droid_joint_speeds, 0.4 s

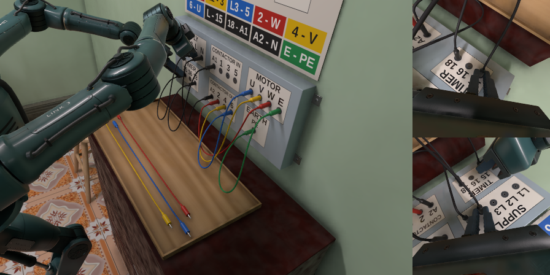R joints 107 -7 -98 52 -102 53 -101, 658 141 1101, 68 32 -66, 0 90 44, 11. L joints 105 48 -112 87 88 -33 54, 655 221 995, 67 -34 -66, 0 89 -45, 11. Torso joints 356. Base. Camera 190 -631 1465, 45 64 -62, 84 -54 5

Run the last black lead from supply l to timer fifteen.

[-0.01, 0.01, 0.00, 0.02, -0.01, -0.02, 0.00, 0.81, -0.01, -0.02, 0.01, -0.03, 0.03, -0.02, -0.03, 0.81, 0.000, 0.000, 0.000, 0.000]
